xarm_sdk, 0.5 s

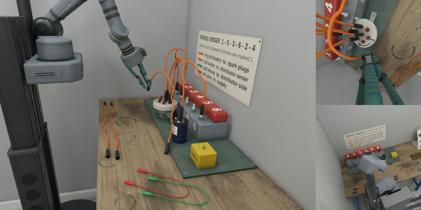R 468 80 188, 48 6 -88, -41 -87 -28, 20. Base. Camera 174 -991 515, 29 88 -37, 95 -31 3
arm.set_servo_cartesian([467.6, 79.7, 188.2, -162.1, -22.9, -32.3])
arm.set_gripper_position(131)
base.move(0.0, 0.0, 0.0)

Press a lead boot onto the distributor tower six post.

arm.set_servo_cartesian([496.2, 29.3, 195.3, -155.5, -32.7, -16.6])
arm.set_gripper_position(64)
base.move(-0.1, 0.1, 0.0)
